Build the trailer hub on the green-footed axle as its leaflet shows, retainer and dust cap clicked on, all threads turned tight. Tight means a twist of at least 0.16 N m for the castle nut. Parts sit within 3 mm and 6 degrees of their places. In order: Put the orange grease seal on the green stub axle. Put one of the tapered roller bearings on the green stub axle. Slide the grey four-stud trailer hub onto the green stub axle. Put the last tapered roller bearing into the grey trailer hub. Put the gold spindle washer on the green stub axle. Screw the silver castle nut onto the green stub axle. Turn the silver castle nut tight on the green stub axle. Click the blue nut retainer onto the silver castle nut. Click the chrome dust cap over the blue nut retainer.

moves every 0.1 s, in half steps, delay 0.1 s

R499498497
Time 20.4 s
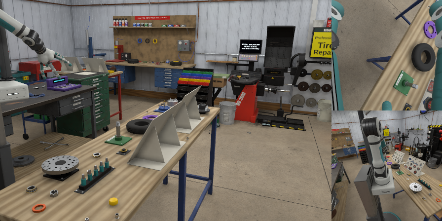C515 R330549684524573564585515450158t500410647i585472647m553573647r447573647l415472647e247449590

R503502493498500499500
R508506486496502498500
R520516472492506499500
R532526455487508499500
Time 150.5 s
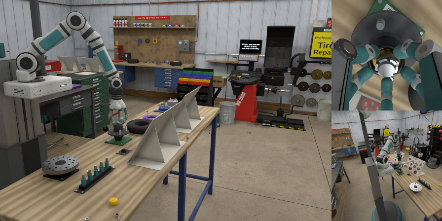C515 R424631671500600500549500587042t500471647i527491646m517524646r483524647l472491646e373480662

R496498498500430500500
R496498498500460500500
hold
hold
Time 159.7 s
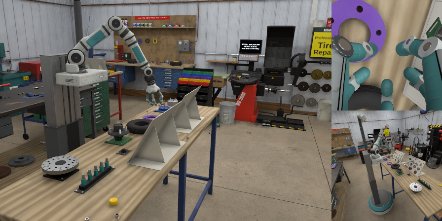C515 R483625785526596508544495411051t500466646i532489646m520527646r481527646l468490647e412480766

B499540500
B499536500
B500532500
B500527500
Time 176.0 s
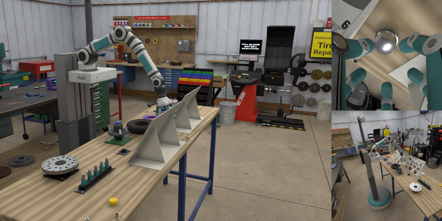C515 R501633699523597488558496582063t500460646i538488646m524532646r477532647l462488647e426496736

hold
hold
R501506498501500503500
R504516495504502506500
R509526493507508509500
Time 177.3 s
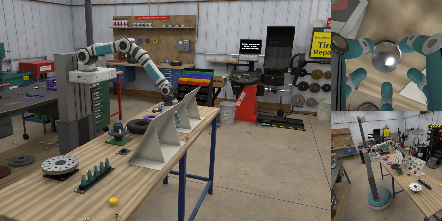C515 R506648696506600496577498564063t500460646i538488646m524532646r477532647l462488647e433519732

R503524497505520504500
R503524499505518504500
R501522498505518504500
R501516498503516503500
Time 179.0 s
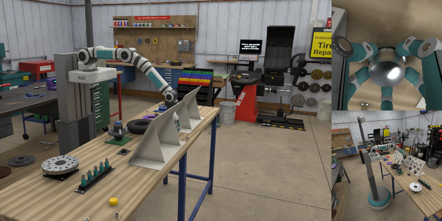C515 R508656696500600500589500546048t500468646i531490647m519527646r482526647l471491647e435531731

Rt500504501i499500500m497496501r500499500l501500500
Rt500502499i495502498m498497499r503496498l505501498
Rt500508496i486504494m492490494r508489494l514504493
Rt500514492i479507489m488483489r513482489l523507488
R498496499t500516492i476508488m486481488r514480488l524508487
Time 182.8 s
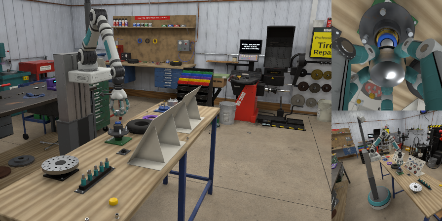C515 R427615671499600500565500576043t500471646i529490646m518524646r483524646l473492646e390471721

hold
R498500504
hold
Ri478509489r513482490l522507489
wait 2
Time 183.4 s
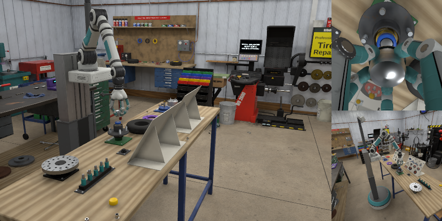C515 R427615671499600500565500576043t500471646i529490646m518524646r483524646l473492646e390471721

R496506500
R492518499
R488530497
R486536497501502498500
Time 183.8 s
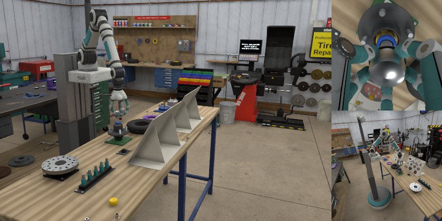C515 R425619671499600500565500576043t500471646i529491646m518525646r483524646l473491646e391474719

R490532498
R494524500
R497518501
R499518502
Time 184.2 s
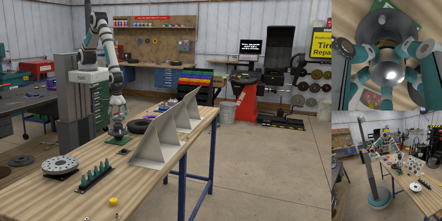C515 R424625670500600501566499575043t500471646i529491646m518525646r483524646l473491646e392477716

R500518500
R497518501
R497516501
R497512501m486481488l522508489
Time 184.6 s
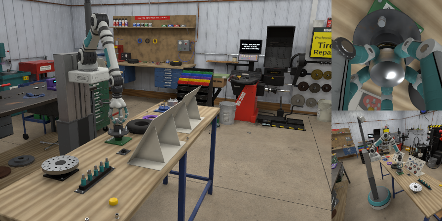C515 R424629670500600501566499575043t500471646i529491646m518525646r483524646l473491646e394480714

R497506501
hold
hold
R499502502t500523487i467512479m479472478r520473480l533511479
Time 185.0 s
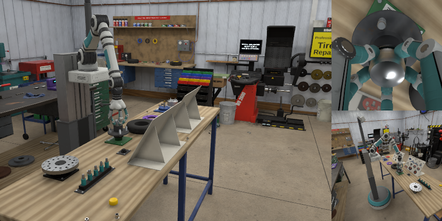C515 R424630670500600501566499575043t500471646i529491646m518525646r483524646l473491646e394480713

R499506502t500532479i457515466m473464465r527464467l543515466
R499510502t500532479i456516466m473463465l544515465
R499516502t500532479r527464467
R499520502m474462465
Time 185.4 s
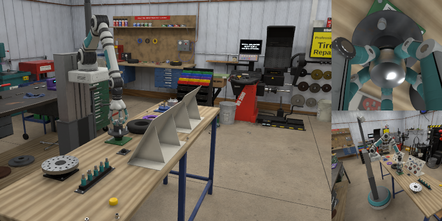C515 R424631670500600500566500575042t500472645i528491645m517525645r484523645l474492646e394481713

R499524502t500531480i456514466m474463467r526463466l544513464
R498528504
R498530504
hold
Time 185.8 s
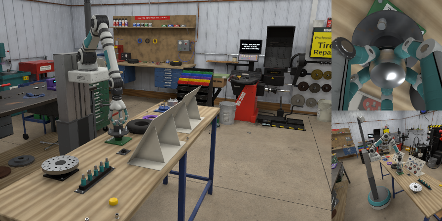C515 R424631670500600500566500575042t500472645i528491645m517525645r484523645l474492645e395481713

hold
R499526502
R499520502
R498512504
R498504504
R499498502
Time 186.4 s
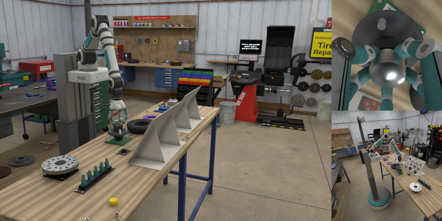C515 R424631670500600500566500575042t500472645i528491645m517525645r483523645l474492645e394481713

R499494502
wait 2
R499492502t500517492i474509487m485478487r515479487l525508486
Rt500499500i499500500m500499500r500499500l501500500
Ri500500499m500501500r500501500l500500499
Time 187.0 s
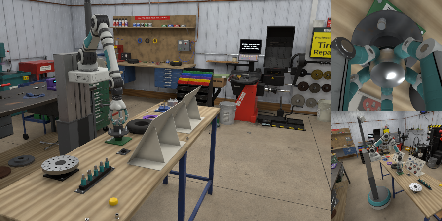C515 R424631670500600501566499575043t500471645i529490646m518525646r483523646l474491646e394481713

R497492501i500500499l500500499
R497486501t500501499i499500499m499500499r500500499
R497476503t500500499i500500499m500500499l500500499
R498458504t500496500i504499500m502502500r497503500l496499500
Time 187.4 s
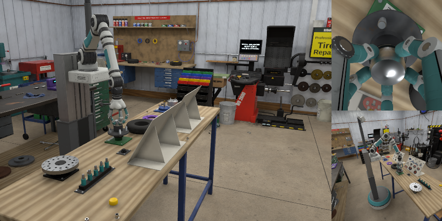C515 R424629670500600501566499575047t500469645i531489646m518527646r482525646l472491646e393479715

R497442503498500499500t500489501i509498500m506507500r494508500l488496500
R489430506494500498500t500486502i512497501m508509501r492511501l486495501
R478428511493500495500t500486501i512496500m508510500r492511500l486496500
R466432514489500491500t500488500i511496500m508510500r493510500l488496500
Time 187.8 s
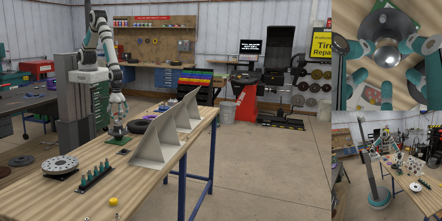C515 R423616671502600498566501575067t500457646i540487646m524534646r476533646l461487646e387469723

R458440517483500489500t500491500i509497500r494508500l491497500
R460452518482500491500t500495500
R465462516486500492500
R477474510492500494500
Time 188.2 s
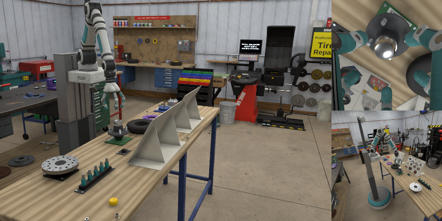C515 R415604674509599486566505575088t500447646i549484646m530542646r469542646l451484646e377459734

R485484505494500498500
R493494501
R497498501
hold
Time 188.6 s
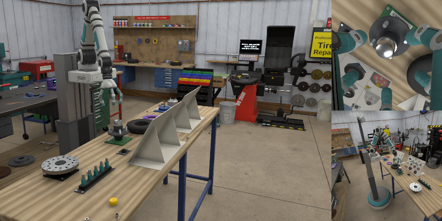C515 R413601675511598483566506575089t500447646i550484646m531542646r469543646l450484646e375457737

hold
hold
hold
hold
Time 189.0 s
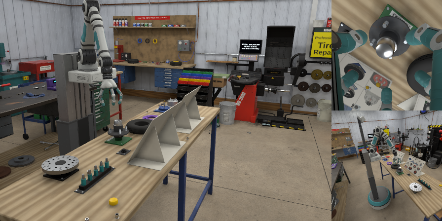C515 R413601675511598483566506575089t500447646i550484646m531542646r469543646l450484646e375457737

hold
hold
hold
hold
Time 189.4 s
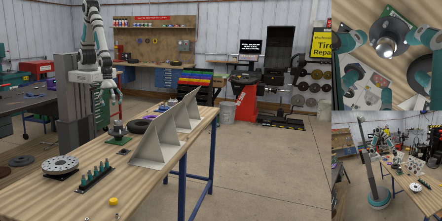C515 R413601675511598483566506575089t500447646i550484646m531542646r469543646l450484646e375457737

done
